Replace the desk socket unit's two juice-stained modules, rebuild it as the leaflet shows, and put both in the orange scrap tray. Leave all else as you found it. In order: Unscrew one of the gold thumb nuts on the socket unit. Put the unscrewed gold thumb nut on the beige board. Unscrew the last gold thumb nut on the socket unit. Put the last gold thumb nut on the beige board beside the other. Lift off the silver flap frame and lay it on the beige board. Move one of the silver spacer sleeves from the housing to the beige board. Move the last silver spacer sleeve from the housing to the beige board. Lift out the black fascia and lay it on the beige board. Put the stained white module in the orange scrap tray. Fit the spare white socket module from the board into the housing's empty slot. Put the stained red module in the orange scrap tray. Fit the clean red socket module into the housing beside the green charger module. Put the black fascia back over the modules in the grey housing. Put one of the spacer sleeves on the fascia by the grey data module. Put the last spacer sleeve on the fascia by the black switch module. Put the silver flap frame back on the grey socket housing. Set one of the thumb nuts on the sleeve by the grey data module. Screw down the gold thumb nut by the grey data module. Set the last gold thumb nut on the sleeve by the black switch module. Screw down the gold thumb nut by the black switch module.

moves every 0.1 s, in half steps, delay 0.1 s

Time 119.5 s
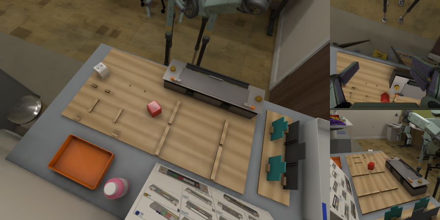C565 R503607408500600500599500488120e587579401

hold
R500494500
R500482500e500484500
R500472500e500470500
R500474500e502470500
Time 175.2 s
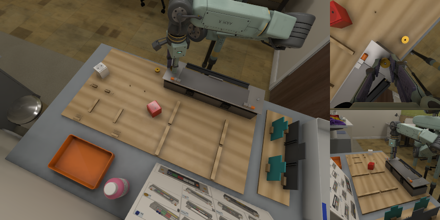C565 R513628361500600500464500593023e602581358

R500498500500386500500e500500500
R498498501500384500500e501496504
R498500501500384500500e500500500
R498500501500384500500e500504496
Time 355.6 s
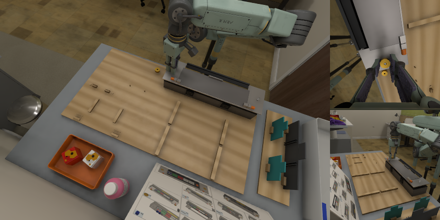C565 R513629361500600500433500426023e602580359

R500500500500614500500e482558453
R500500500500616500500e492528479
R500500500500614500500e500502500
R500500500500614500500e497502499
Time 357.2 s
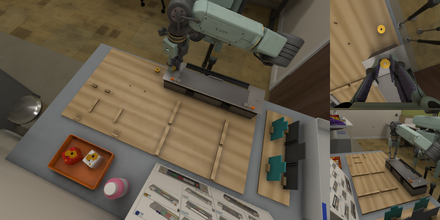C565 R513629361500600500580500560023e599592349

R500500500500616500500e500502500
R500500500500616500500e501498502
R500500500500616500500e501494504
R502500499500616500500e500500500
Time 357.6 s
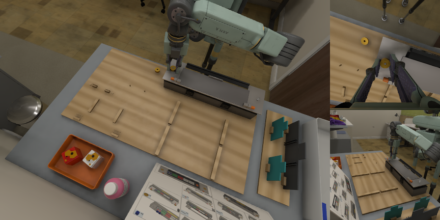C565 R513629361500600500598500481023e600592350

R502500499500614500500e500500500
R500500500498616501500e496506495
R500500500498614501500e495512491
R500500500500616500500e486538473
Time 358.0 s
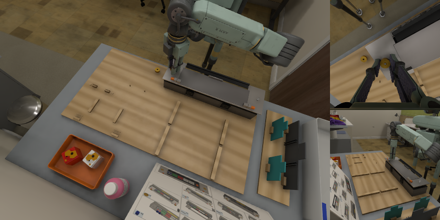C565 R513629361500600500543500410023e599593349

R499500498500608500510
R499500498500568500508
R500498500500528500500
hold
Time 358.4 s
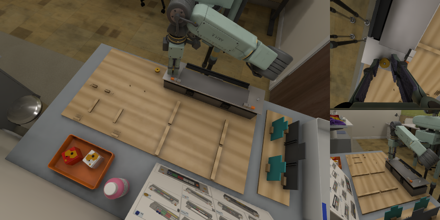C565 R513629361500600500493500400031e595601343

hold
R500502500
hold
hold
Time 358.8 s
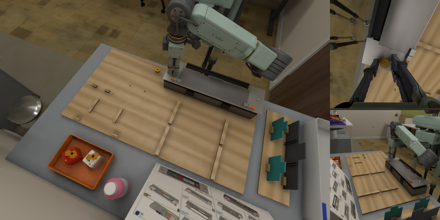C565 R513629361500600500492500400031e595601343

hold
R500500500500456500500e517464523
R500500500500412500500
R502498499500390500500
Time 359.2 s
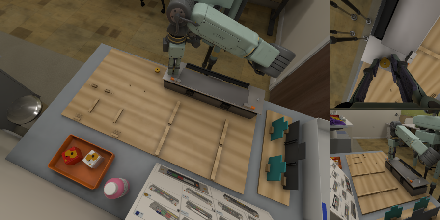C565 R513629361500600500513500401031e596599345

R500498500500390500500e526426557
R500500500500390500500
R500500500500390500500e512454538
R500500500501392502500e504490511
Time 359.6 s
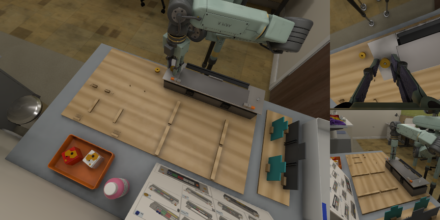C565 R513629361500600500580500441031e602583356

R500500500501392502500e501506497
R500500500500388500500e502502499
R500500500500390500500e499502498
R500500500500390500500e501496504
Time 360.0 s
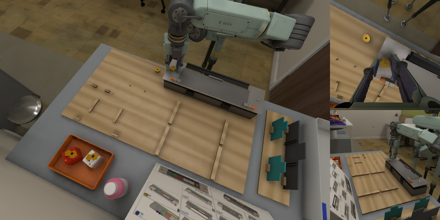C565 R513629361500600500599500515031e602582357

R500500500500390500500e501498502
R500500500500388500500e499504496
R500500500500390500500e501504497
R502500499500390500500e500500500
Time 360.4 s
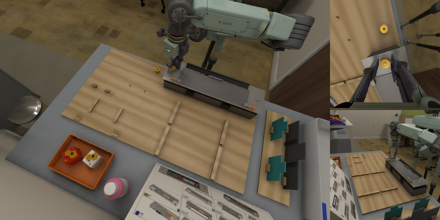C565 R513629361500600500558500582031e602582357

R500500500500392500500e499502498
R500500500500392500500e500500500
R500500500500390500500e499502498
R500500500500388500500e501496504
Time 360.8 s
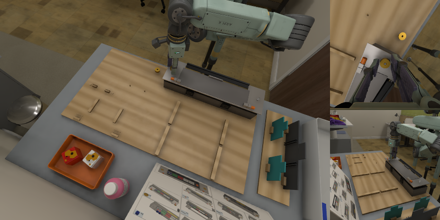C565 R513629361500600500482500598031e602582357

R500500500500390500500e501498502
R500500500500390500500e501496504
R500500500500390500500e500498500
R500500500500390500500e499504496
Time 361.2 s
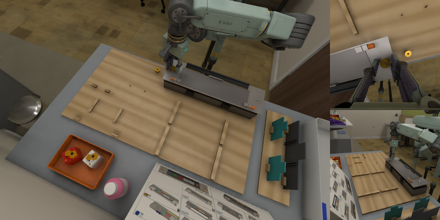C565 R513629361500600500412500547031e602581358

R500500500500390500500e500508494
R500500500500390500500e499502498
R500500500500388500500e499502498
R500500500500390500500e501496504
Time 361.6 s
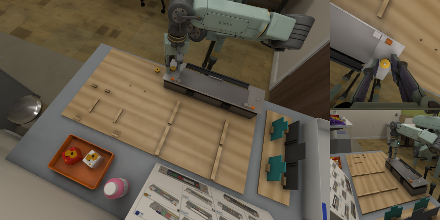C565 R513629361500600500402500479031e602582357

R500500500500400500500e502494506
R500500500500434500500
R500500500500474500500e501498502
hold
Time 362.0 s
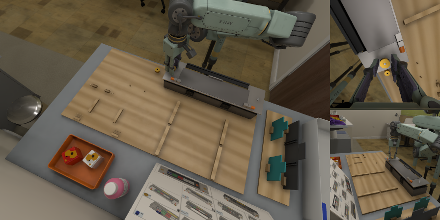C565 R513629361500600500430500428031e602580359

R500500500500500500486
hold
hold
hold
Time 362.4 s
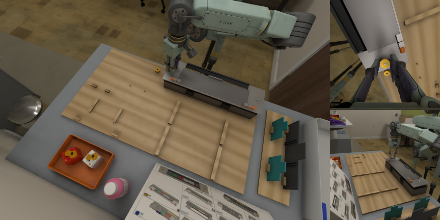C565 R513629361500600500431500428024e602581358

hold
hold
R499500498500500500493
R499500498500500500504
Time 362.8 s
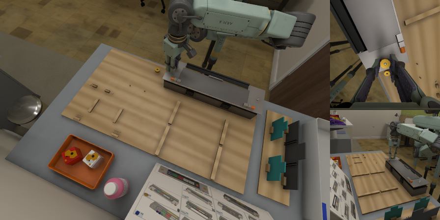C565 R513629361500600500430500428023e602581358

hold
hold
hold
hold
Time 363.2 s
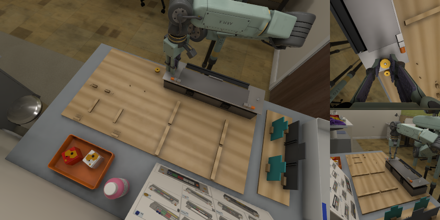C565 R513629361500600500431501428023e602581358

R498500501500546500500
R498500501500590500500
R500500500500608500500
R500500500501612502500e489542470
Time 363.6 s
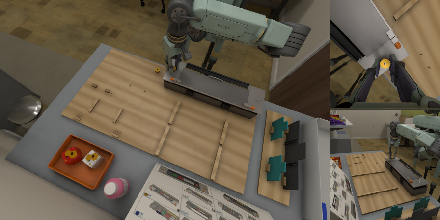C565 R513629361501600500408501461023e601586354

R500500500500612500500e496516489
R498500501500608500500e499502498
R498500501500608500500e501498502
R500500500500610500500e501498502
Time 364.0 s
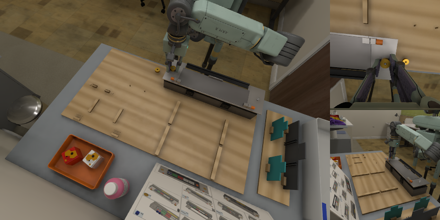C565 R513629361500600500408501539023e599591350

R500500500500610500500e503496503
R500500500500610500500e497502499
R500500500500610500500e500502500
R500500500500612500500e500502500
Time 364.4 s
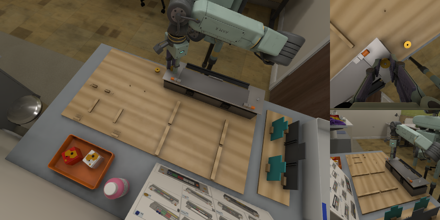C565 R513629361500600500463500593023e600591350

R500500500500612500500e501498502
R500500500500610500500e501496504
R501500502500608500500e498500501
R500500500500610500500e501498502
